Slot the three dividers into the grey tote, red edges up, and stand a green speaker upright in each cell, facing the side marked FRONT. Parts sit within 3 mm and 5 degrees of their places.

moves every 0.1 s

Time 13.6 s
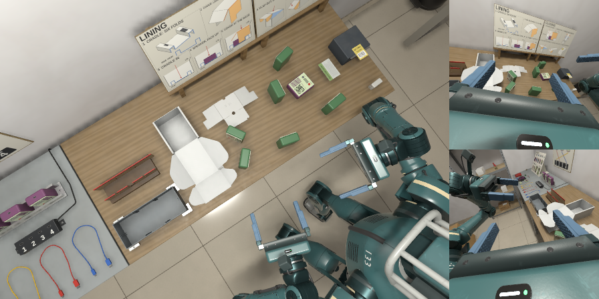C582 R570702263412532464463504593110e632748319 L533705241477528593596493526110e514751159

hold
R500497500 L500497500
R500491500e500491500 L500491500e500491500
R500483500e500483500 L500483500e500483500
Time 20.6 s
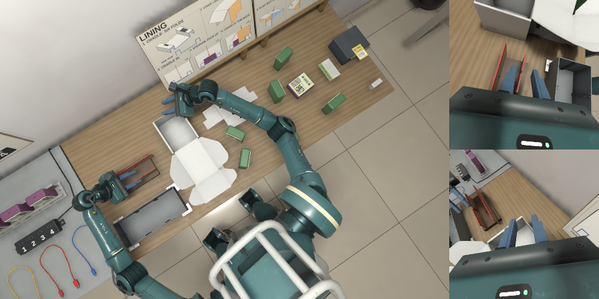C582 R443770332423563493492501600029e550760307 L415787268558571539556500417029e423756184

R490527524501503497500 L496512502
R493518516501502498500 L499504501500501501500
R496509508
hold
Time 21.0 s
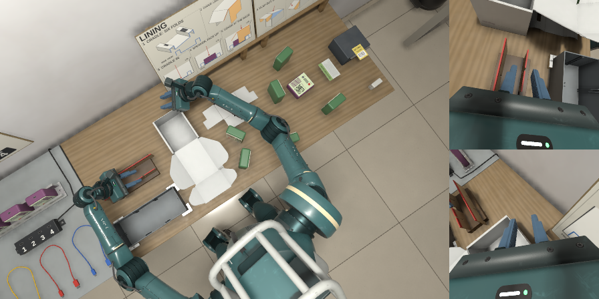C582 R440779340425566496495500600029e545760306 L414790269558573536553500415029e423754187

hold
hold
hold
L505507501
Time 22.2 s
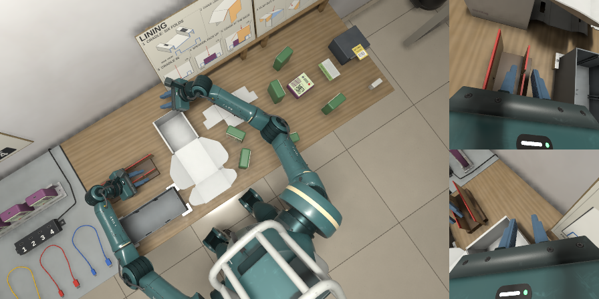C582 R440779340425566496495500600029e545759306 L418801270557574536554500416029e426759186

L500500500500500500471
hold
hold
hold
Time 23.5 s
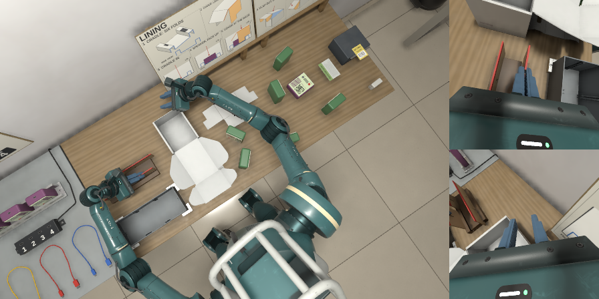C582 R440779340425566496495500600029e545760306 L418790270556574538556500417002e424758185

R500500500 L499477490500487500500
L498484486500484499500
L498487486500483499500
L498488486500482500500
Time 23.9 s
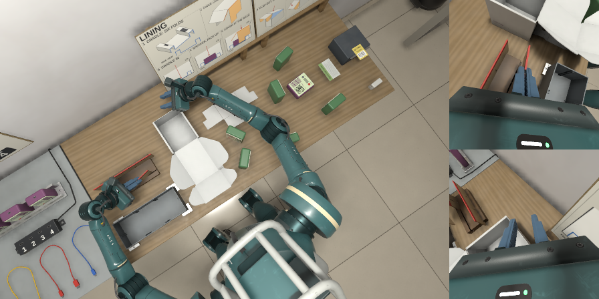C582 R440779340425566496495500600029e545760306 L417783264546574550574500433002e422761172

L498488485500482500500
L498489485501482500500
L498491484500482500500
L498492484500482500500e504505473
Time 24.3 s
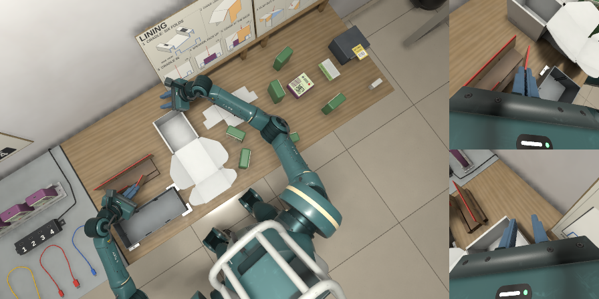C582 R440779340425566496495500600029e545760306 L417779258532574560588500452002e422763159

L498493483500482500500
L498495482500483500500
L497496481500483500500
L497498481500482500500
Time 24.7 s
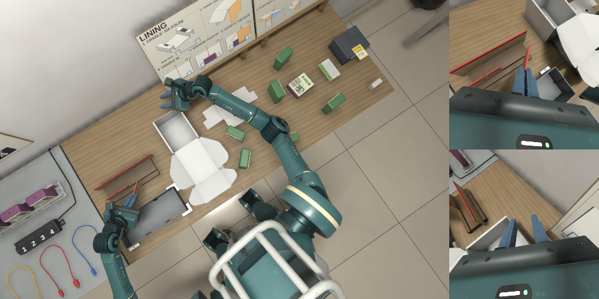C582 R440779340425566496495500600029e545759306 L416776249513573567598501480002e424764147

L498499481500482500500
L498501480500482500500
L497502479500482500500
L498503479500482500500
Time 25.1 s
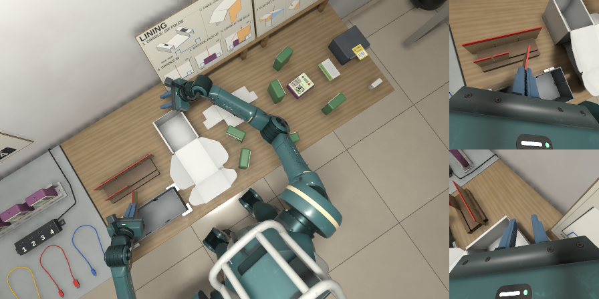C582 R440779340425566496495500600029e545759306 L415776241495573568600501507002e427764135

L498503480500482500500
L497505480500482500500
L497506479500481500500
L498506479500482500500
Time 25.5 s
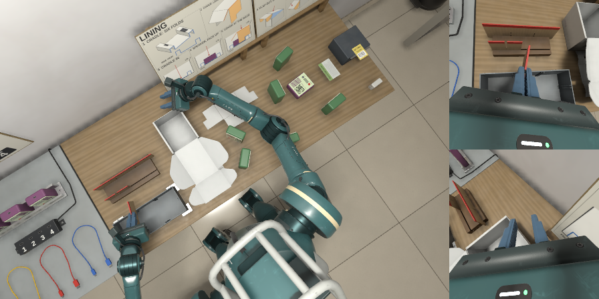C582 R440779340425566496495500600029e545759306 L414778232477573565594500533002e431764127

L498507480499483500500
L498506482499484500500
L499505486500487500500
L499503492500493500500
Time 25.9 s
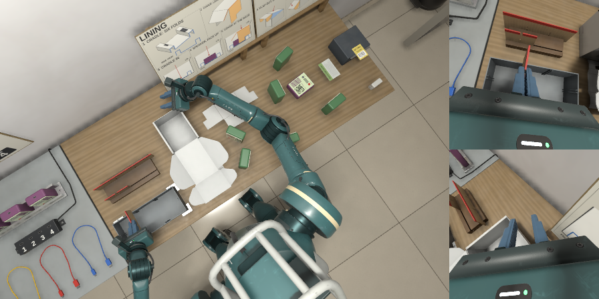C582 R440779340425566496495500600029e545759306 L413781225464573558585500552002e435765122

hold
hold
L500500500500500500500
L501501500
L504506497
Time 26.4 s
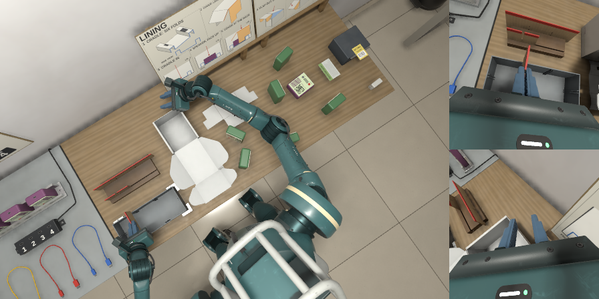C582 R440779340425566496495500600029e545759306 L413781225464573558585500553002e435765122

L506511495501499500500
L505511496
L502510498500500500500
L500510500
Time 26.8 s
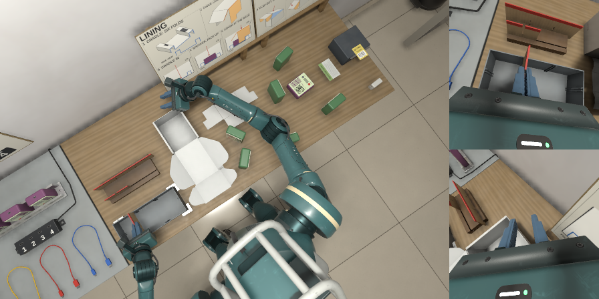C582 R440779340425566496495500600029e545759306 L415785223463573558584500554002e438766119

L500510500
L501513500
L500518500
L500521500
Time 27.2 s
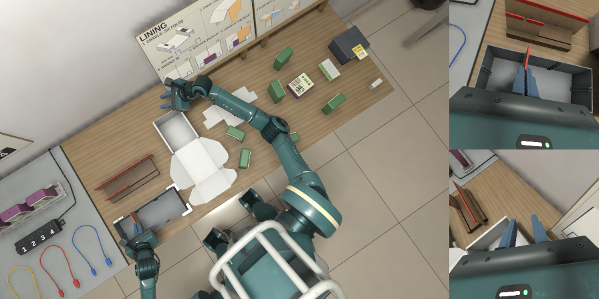C582 R440779340425566496495500600029e545759306 L415792223463573558585500553002e440767118

L500522500
L500521500
L500519500
L500515500
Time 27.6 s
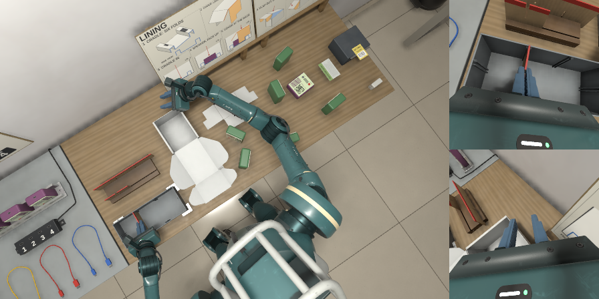C582 R440779340425566496495500600029e545759306 L415800223463573558585500553002e444770118

L501510500
L501505499
hold
hold
L500500500500500500500
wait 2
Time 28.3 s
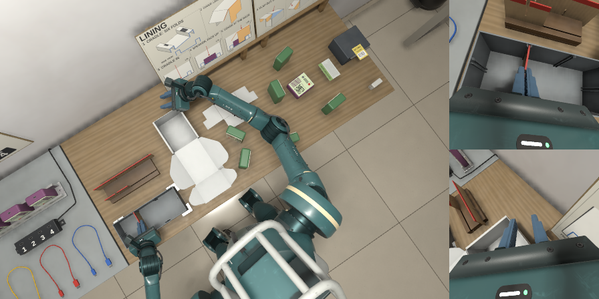C582 R440779340425566496495500600029e545760306 L415802224463572558585500553002e444770117

hold
L500500500500500500512
hold
hold
hold
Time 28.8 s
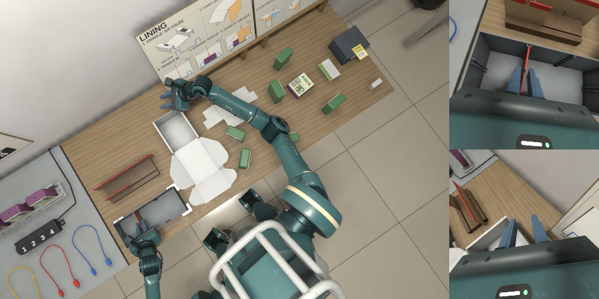C582 R440779340425566496495500600029e545759306 L415802224463572558585500553014e445770117

hold
hold
hold
R500495500 L500495500500500499500
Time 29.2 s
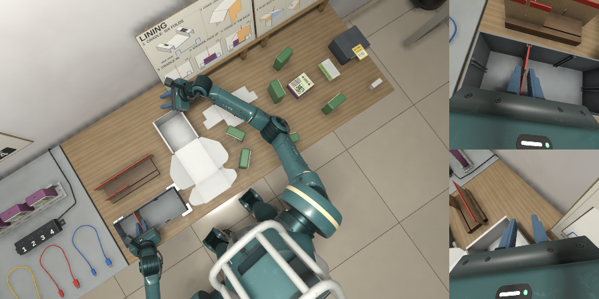C582 R440779340425566496495500600029e545759306 L415802224463572558585500553014e445770117

R500491500 L500489500
R499490500 L500482499
R499492500499500500500 L501479501500501500516
L501480507500507500500
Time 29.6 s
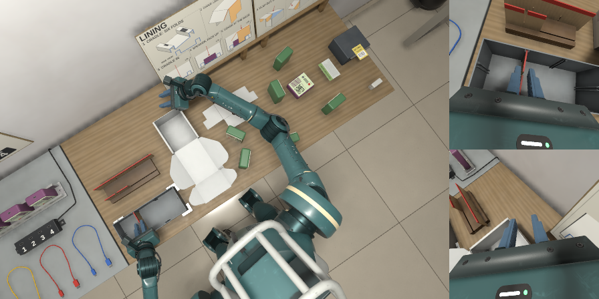C582 R439775340425566496495500600029e544758307 L415795224464573559585499553018e442768118

L501487513500513500500
R500500500 L502493516501517500500
L503496517501519500500
L504498518501519500500
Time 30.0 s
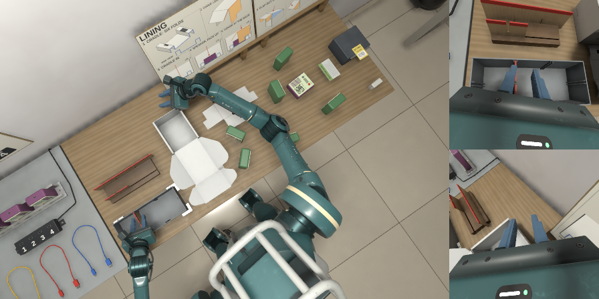C582 R439775340425566496495501600029e544758307 L416791230478572565595499532030e436764120

L503498518501519500500
L504498517501519500500
L504498516501519500500
L504498516501519500500
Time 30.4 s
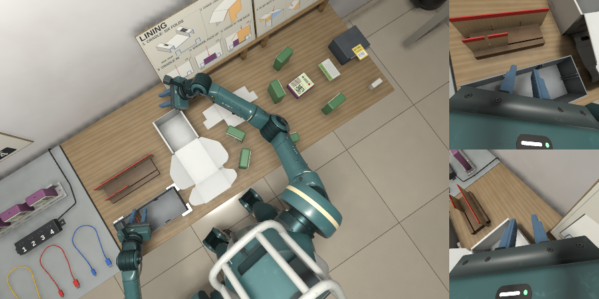C582 R439775340425566496495501600029e544758307 L417790237497572570600500505030e431763126

L504498516501519500500
L504498516501519500500
L504498516501519500500
L504498515501519499500
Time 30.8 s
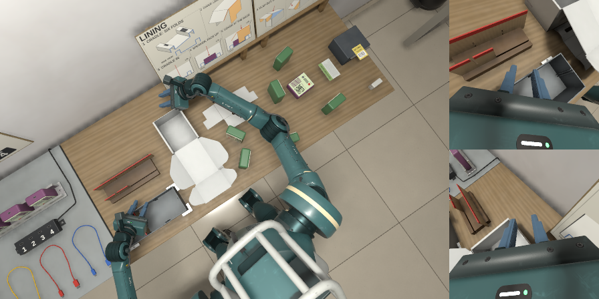C582 R439775340425566496495500600029e544758307 L419789244517571569597500477030e427764134

L505498515501519499500
L504497515501519500500
L504498515501519500500
L503498514501518500500
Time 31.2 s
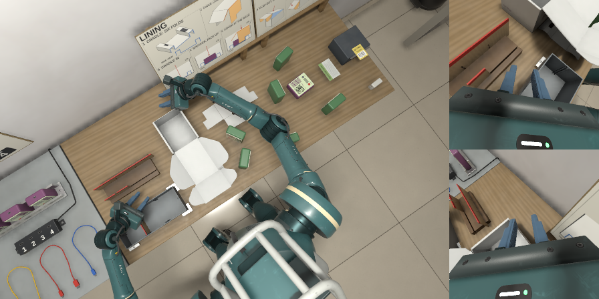C582 R439775340425566496495500600029e544758307 L421788250536570562587500450030e424764146

L503498514501518499500
L503498514501519499500
L503498513500519500500
L503498513500518500500
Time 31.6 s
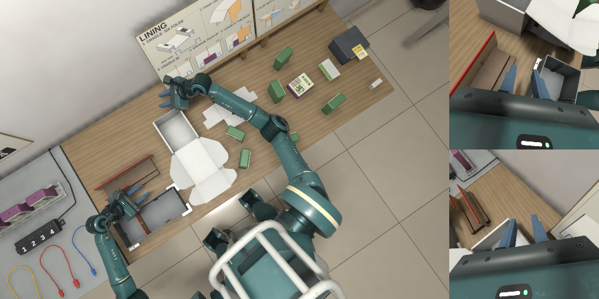C582 R439775340425566496495500600029e544758307 L422788256552569550570500428030e422763160

L503498512500516500500
L502499509501512500500
L501499505500508500500
hold
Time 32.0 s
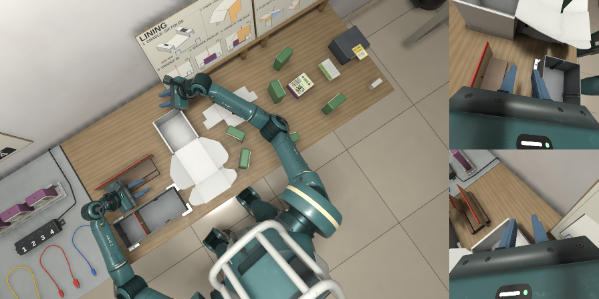C582 R439775340425566496495501600029e544758307 L423787260561568541556500417030e421760171

L500500501500501500500
hold
hold
hold
B502504500
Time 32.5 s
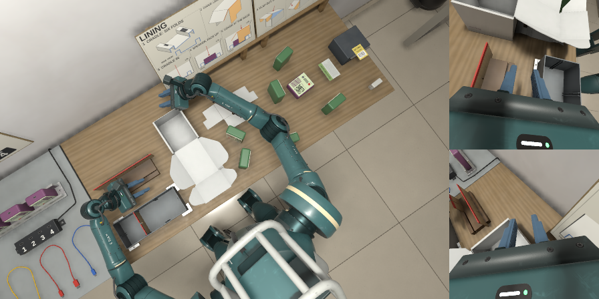C582 R439775340425566496495501600029e544758307 L423787260562568539554500416030e421760172

B506510500
B511518500
B515524499
B517529499
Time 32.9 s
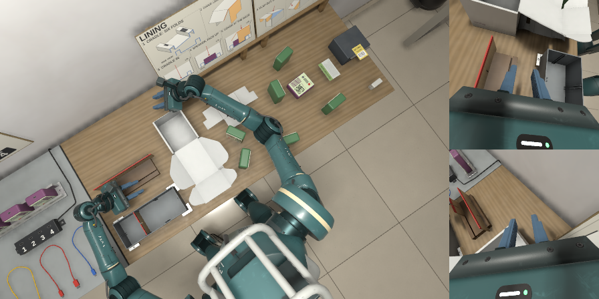C582 R434775338425566496495501600029e537758305 L417787259561569539554500416030e414760170

B519532499
B520533499
B520533499
B518532500
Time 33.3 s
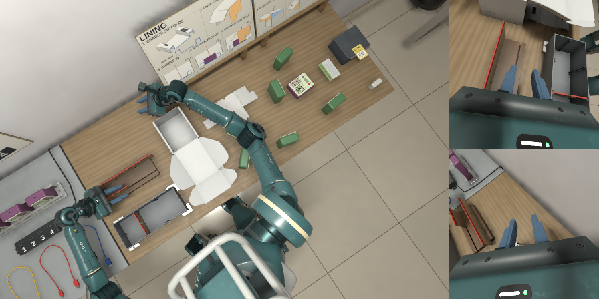C582 R417775333425566496495501600029e521758300 L400787254562568539554500416030e398760166

B516528500
B513522500
B510515499
B506509499
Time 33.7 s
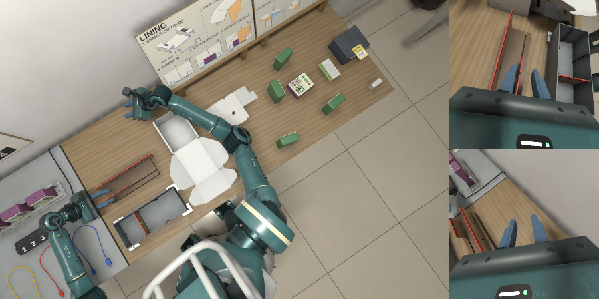C582 R406775330425566496495501600029e510758297 L389787251562568539554500416030e387760162

hold
hold
hold
hold
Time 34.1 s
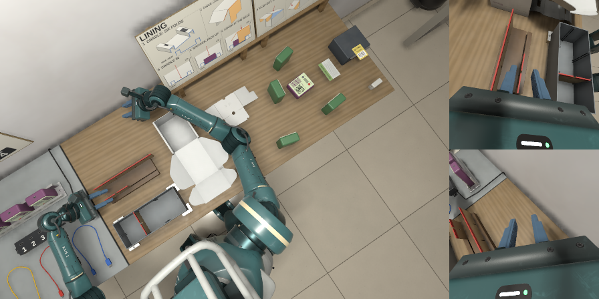C582 R405775330425566496496501600029e509758297 L388787251562568539554500416030e386760162

hold
hold
hold
L502509502
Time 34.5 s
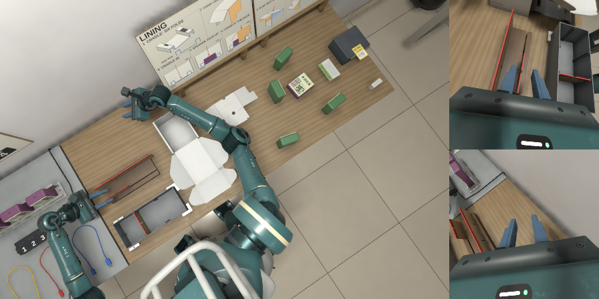C582 R405775330425566496496501600029e509758297 L388787251562568539554500416030e386760162

L505519504501500500500
L506525504
L505526503
L504523503
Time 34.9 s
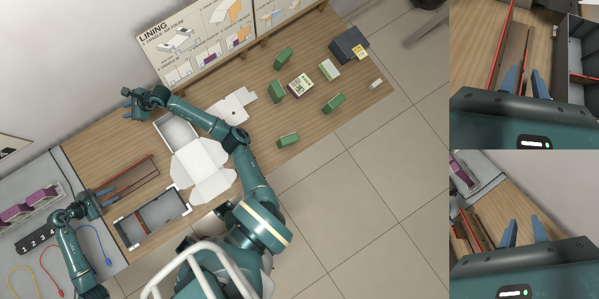C582 R405775330425566496496501600029e509758297 L390797252562568540554500416030e389763163

L503517502
L502509501
hold
hold
L500500500500500500470
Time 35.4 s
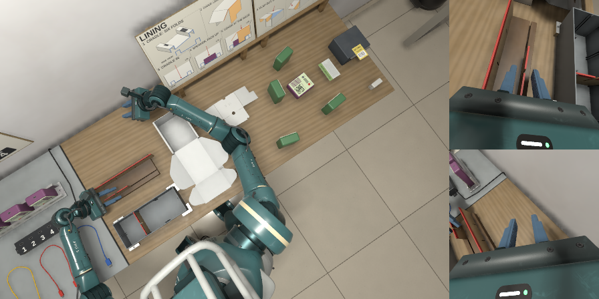C582 R405775330425566496496501600029e509758297 L391801253562568540554500416030e390765164

hold
hold
hold
hold
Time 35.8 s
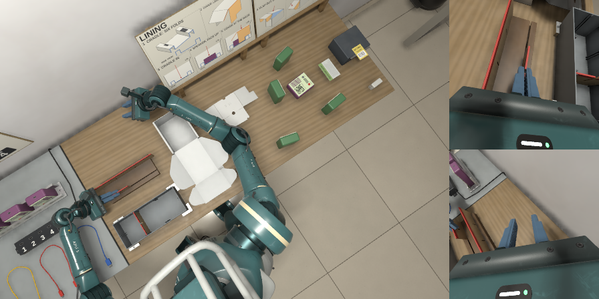C582 R405775330425566496496501600029e509758297 L391801253562568540554500416003e390765164

hold
hold
hold
R500513500 L500492500
R500525501 L500484500
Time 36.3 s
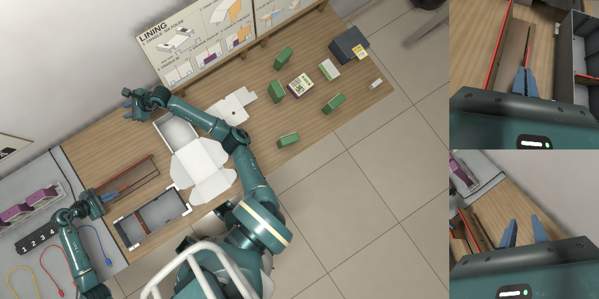C582 R405776330425566496496500600029e510758296 L391800253562568540554500416002e389764163

R501529500 L499474500
R500523500 L500468501500499500500
R500514500501501500500 L506470505500493500500
R500505500 L511475511500487500500
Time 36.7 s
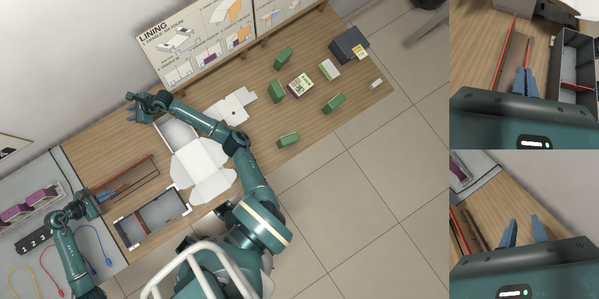C582 R405787330425566497496500600029e510762294 L393787254559568544559500420002e387761162

R500500500500500500500 L514480514500484500500
L515483515500482500500
L516487515500481500500
L516488515500481500500
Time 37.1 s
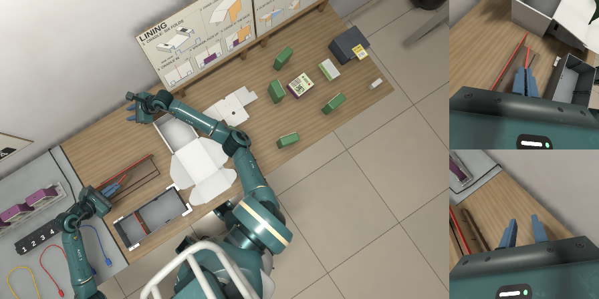C582 R405786330425566497496500600029e510762294 L399780261545568558579501438002e387763158

L517490515500482500500e505507500
L518493516500482500500
L518496516501482500500
L518497516501482500500
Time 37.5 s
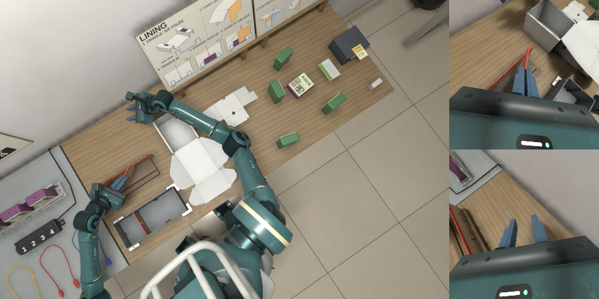C582 R405786330425566497496500600029e510762294 L407777268528568568592501461002e389765159

L519499516500481500500
L520500516500481500500
L519500516500481500500
L518500516500482500500
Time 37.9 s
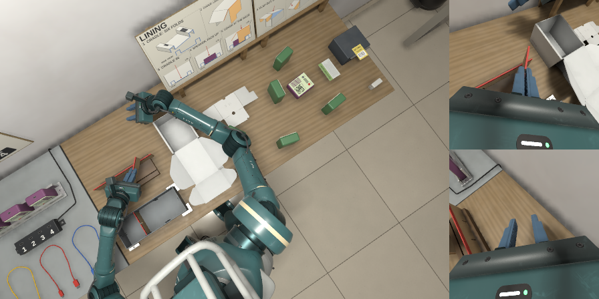C582 R405786330425566497496500600029e510762294 L415777274508568573599501488002e394769166

L516500513500484500500
L513500510500487500500
L507500506500492500500
hold
